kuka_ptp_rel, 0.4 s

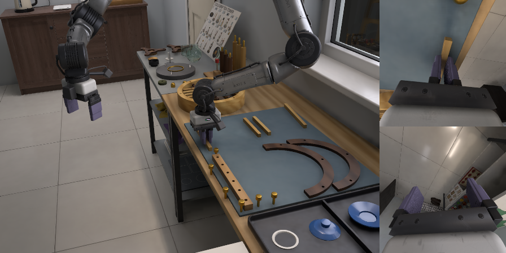R joints 45 14 -59 71 44 -89 45, 558 -85 198, 0 0 -100, 0 100 0, 94. L joints 14 36 -72 99 26 -71 -65, 267 165 31, 0 0 -100, 77 -64 0, 11. Torso joints 549. Base. Camera 1213 772 669, -72 -51 -46, -56 83 -4

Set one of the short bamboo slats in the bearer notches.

L: PTP_REL {A1 0.81, A2 2.45, A3 0.08, A4 8.79, A5 0.68, A6 -6.06, A7 1.37}
L: GRIP(0.0)
